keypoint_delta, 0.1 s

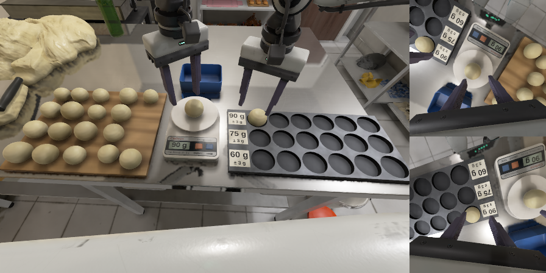R 144 343 340, 0 100 1, -88 0 47, 68. L -57 321 359, 1 100 0, -83 0 -56, 64. Base. Head -4 56. Camera 420, 0 83 56, 100 0 0

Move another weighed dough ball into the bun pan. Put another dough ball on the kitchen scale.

R458484503496500491503501504 L458501523500499500500499500
